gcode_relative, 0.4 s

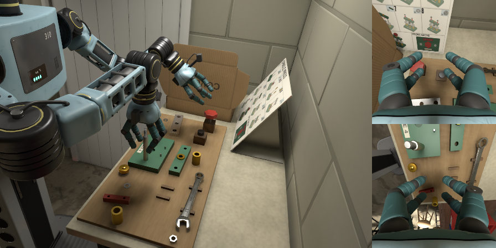R 424 -87 1008, 0 0 -100, 97 -26 0, 30, tips 19 -23 131, 19 23 131, -19 23 131, -19 -23 131. L 582 192 1044, 76 -7 -64, -9 -100 0, 42, tips 19 29 131, 19 -29 131, -19 -29 131, -19 29 131. Base. Camera 563 -669 1443, -4 85 -52, 99 9 7

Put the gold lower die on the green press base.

T1 G91 G1 X-50.8 Y18.9 Z-52.9 A0.0 B0.0 C0.0 S30.8
T2 G91 G1 X0.0 Y0.0 Z0.0 A0.0 B0.0 C0.0 S42.3
